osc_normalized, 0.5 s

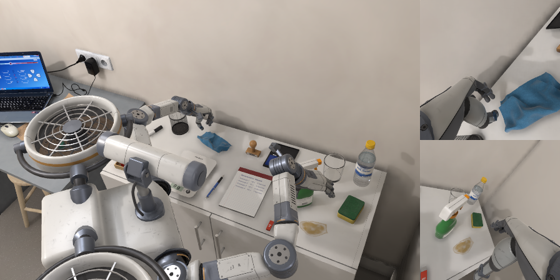R 531 9 232, 0 0 -100, 100 0 0, 96, tips 15 -12 123, 21 106 124, 4 106 125, -13 107 122, -28 104 102. L 348 651 49, 2 2 -100, -88 -47 -3, 25, tips 15 -27 124, 24 -67 125, 6 -67 125, -10 -40 65, -21 -39 59. Camera 95 -703 1303, 14 70 -70, 95 -29 -10

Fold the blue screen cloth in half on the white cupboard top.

[0.000, 0.000, 0.000, 0.000, 0.000, 0.000, -1.00, 0.000, 0.000, 0.000, 0.000, 0.000, 0.000, 0.000, 0.000, 0.000, 0.000, 0.000, 0.000, 0.000, 0.000, 0.000, 0.017, -0.097, 0.032, -0.010, 0.012, 0.515, 0.15, -0.001, 0.043, 0.000, 0.000, -0.039, 0.000, 0.000, -0.047, 0.000, 0.000, 0.000, 0.000, 0.000, 0.000, 0.000]
